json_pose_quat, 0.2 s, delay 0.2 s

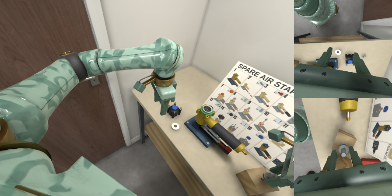R 394 -261 125, 0 0 -100, 95 -30 0, 36. L 427 146 195, 0 0 -100, 70 71 0, 60. Base. Camera 130 39 570, 60 33 -73, 49 -87 0
{"right": {"position": [0.394, -0.261, 0.125], "rotation": [0.002, 0.807, 0.591, -0.001], "gripper": 0.036}, "left": {"position": [0.427, 0.146, 0.195], "rotation": [0.001, -0.381, -0.925, 0.000], "gripper": 0.060}, "base": [0.000, 0.000, 0.000]}

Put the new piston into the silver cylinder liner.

{"right": {"rotation": [0.002, 0.807, 0.591, -0.002], "gripper": 0.000}, "left": {"position": [0.428, 0.146, 0.195]}}
